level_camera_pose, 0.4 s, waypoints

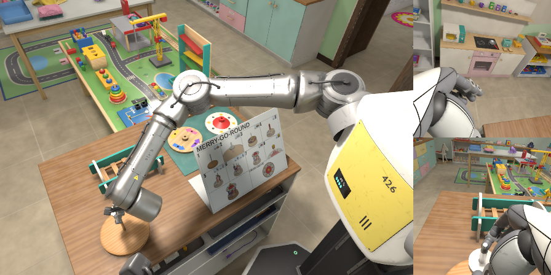R -279 835 434, -44 89 -13, -26 1 96, 20, tips 15 24 122, 18 73 124, 7 47 74, -10 45 65. L -137 450 105, -24 67 70, 78 -30 56, 104, tips 9 10 133, 25 -112 135, 7 -113 135, -11 -113 131. Base. Camera 1009, 2 73 68, 100 -3 0
R430709359456589487474501596020t500500500i500500500m500500500r500500500 L466613276476567570578470556104t500500500i500500500m500500500r500500500 B500500500

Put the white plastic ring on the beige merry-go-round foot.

R430718359455589487474501596005t499503499i500497499 L466613276476567570578470555104
